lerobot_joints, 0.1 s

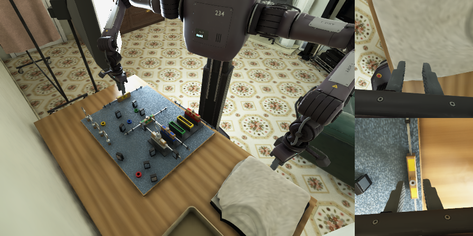R joints 83 96 -116 111 -58 -11 -62, 291 -454 836, 0 0 -100, -27 -96 0, 30. L joints 112 74 -129 99 -72 3 -9, 427 430 927, 0 0 -100, 85 -53 0, 28. Torso joints 775. Base. Camera 913 281 1542, -60 -34 -73, -49 87 0
{"right_j1.pos": 82.7, "right_j2.pos": 96.2, "right_j3.pos": -115.8, "right_j4.pos": 111.3, "right_j5.pos": -58.4, "right_j6.pos": -11.0, "right_j7.pos": -62.4, "right_grip.pos": 27, "left_j1.pos": 111.7, "left_j2.pos": 74.4, "left_j3.pos": -128.6, "left_j4.pos": 98.7, "left_j5.pos": -71.6, "left_j6.pos": 3.1, "left_j7.pos": -9.2, "left_grip.pos": 26, "t1.pos": 775.2, "forward.pos": 0.0, "left.pos": 0.0, "turn_left.pos": 0.0}

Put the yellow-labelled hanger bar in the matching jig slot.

{"right_j1.pos": 81.2, "right_j2.pos": 94.6, "right_j3.pos": -117.1, "right_j4.pos": 110.3, "right_j5.pos": -55.6, "right_j6.pos": -11.3, "right_j7.pos": -62.3, "right_grip.pos": 27, "left_j1.pos": 111.7, "left_j2.pos": 74.4, "left_j3.pos": -128.6, "left_j4.pos": 98.7, "left_j5.pos": -71.6, "left_j6.pos": 3.1, "left_j7.pos": -9.2, "left_grip.pos": 26, "t1.pos": 775.2, "forward.pos": 0.0, "left.pos": 0.0, "turn_left.pos": 0.0}
